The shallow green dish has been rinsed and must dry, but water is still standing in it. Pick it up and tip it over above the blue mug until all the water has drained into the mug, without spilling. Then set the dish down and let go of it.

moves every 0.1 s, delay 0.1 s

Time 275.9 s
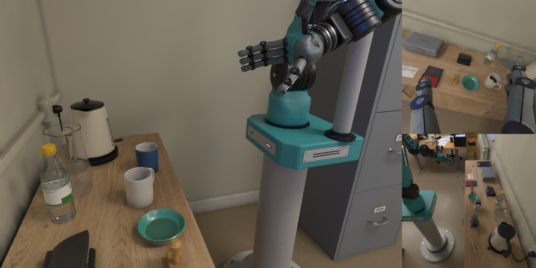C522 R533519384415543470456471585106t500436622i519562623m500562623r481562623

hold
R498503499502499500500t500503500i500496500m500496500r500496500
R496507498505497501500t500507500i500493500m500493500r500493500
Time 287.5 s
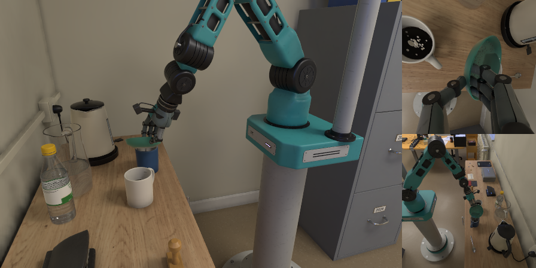C522 R462580443457589518457463583000t500490620i519507623m500503622r481505622

R495496502492506499500
R495496502492506499500
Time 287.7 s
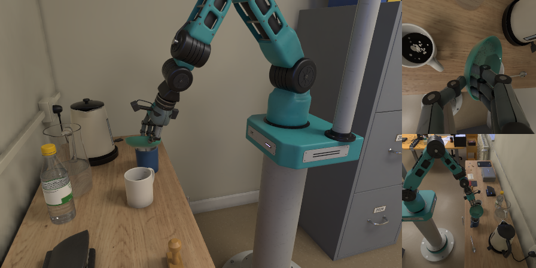C522 R461579443459590514461469587000t500490620i519507623m500503622r481505622

R495496502492507500500
R495496502492507500500
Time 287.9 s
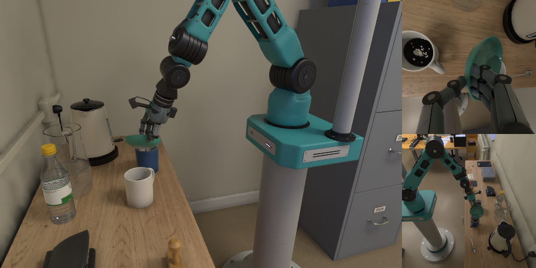C522 R460578444460591510465474590000t500490620i519507623m500503622r481505622

R496496502492506500500
R496496503492506500500
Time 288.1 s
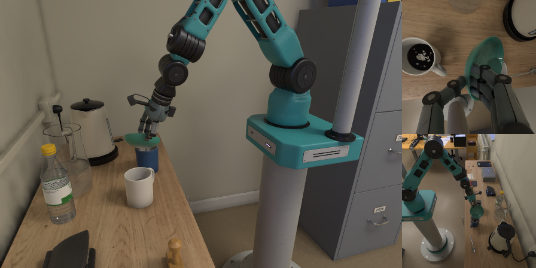C522 R459578444461592507470480593000t500490620i519507623m500503622r481505622

R496497502491506501500
R495497503491506501500
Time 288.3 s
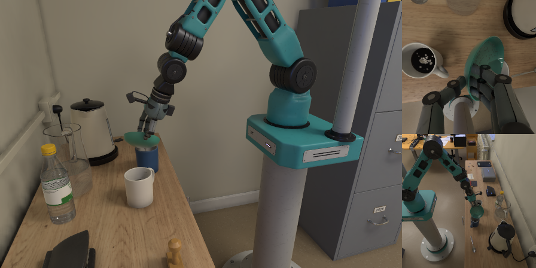C522 R458577444461592503474486595000t500490620i519507623m500503622r481504622

R496497503492506501500
R496496503491507501500
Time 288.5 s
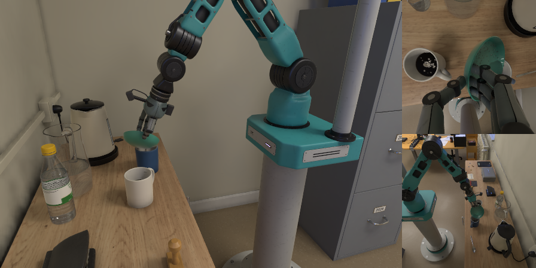C522 R457577445460592499478492597000t500490620i519507623m500502621r481504622

R496497504490507502500
R496496505490508503500i500481490m500490495r500484491
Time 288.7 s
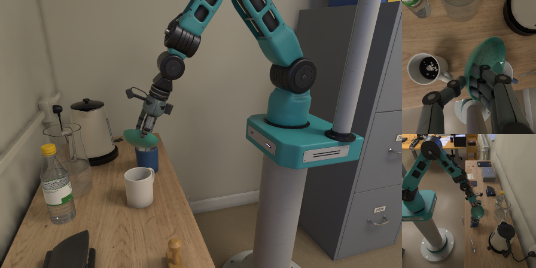C522 R456576446459591495484499599000t500490620i519507623m500502621r481504622

R496496506489509503500
R496494507487511504500
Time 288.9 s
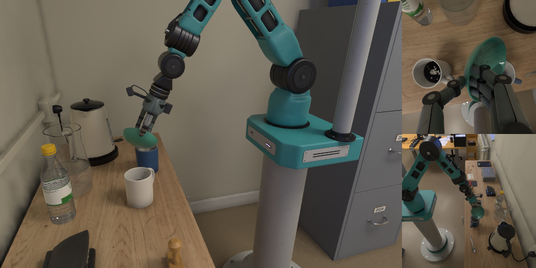C522 R456575446457590490489506599000t500490620i519507623m500502621r481504622

R497494508486512506500
R498493508485513507500
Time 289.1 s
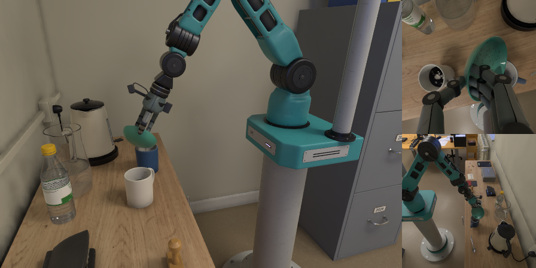C522 R455574448453587485498516599000t500490620i519507623m500502621r481504622

R498493509484513508500
R499493510484514510500
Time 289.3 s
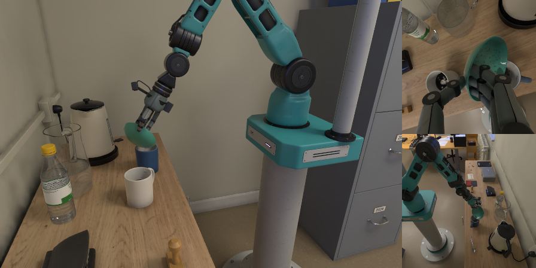C522 R454572450447582480506527596000t500489620i519506623m500502621r481504622

R501494511483516512500
R503495511483517515500
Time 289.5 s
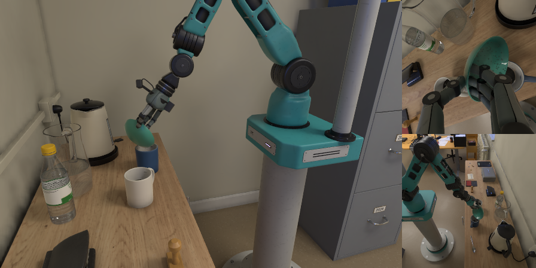C522 R454571452438575477514539591000t500489620i519506623m500502621r481504622

R505496510484516516500
R505497508487515515500
